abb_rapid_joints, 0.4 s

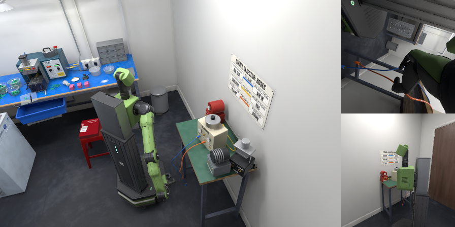R joints -55 33 34 98 -59, -43 -438 601, 90 -27 -34, 28 96 -1, 15, tips 17 26 106, 17 68 108, 7 44 74, -10 40 66. Torso joints 560. Base. Camera -827 -1073 2131, 61 46 -65, 55 -83 -7
MoveAbsJ [-55.1,32.6,34.4,98.0,-59.4], vmax, fine, tool0;
g_MoveTo 14.6;
Set_thumb [17.3,26.4,106.1];
Set_index [17.0,68.1,108.2];
Set_middle [6.6,43.9,74.5];
Set_ring [-10.3,39.8,65.5];
Set_torso [560.4];
Set_base [0.0,0.0,0.0];

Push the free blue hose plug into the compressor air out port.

MoveAbsJ [-55.4,32.9,34.8,98.3,-59.3], vmax, fine, tool0;
Set_thumb [17.4,26.4,106.0];
Set_index [16.8,68.6,107.9];
Set_middle [6.6,43.9,74.6];
Set_ring [-10.3,39.8,65.6];
Set_torso [543.0];
